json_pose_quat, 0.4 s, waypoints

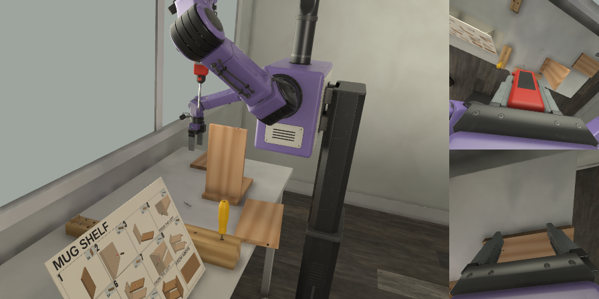R 577 -457 829, 0 0 -100, 0 -100 0, 90. L 318 151 1333, 1 -1 -100, 27 -96 1, 46. Base. Camera -110 1179 1458, 29 -89 -34, -94 -33 7
{"right": {"position": [0.577, -0.457, 0.829], "rotation": [0.000, -1.000, 0.001, 0.001], "gripper": 0.090}, "left": {"position": [0.318, 0.151, 1.333], "rotation": [0.007, 0.991, 0.136, 0.005], "gripper": 0.046}, "base": [0.000, 0.000, 0.000]}

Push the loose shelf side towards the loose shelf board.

{"right": {"position": [0.568, -0.457, 0.779]}, "left": {"position": [0.318, 0.151, 1.334], "gripper": 0.036}, "base": [0.000, 0.000, 0.001]}
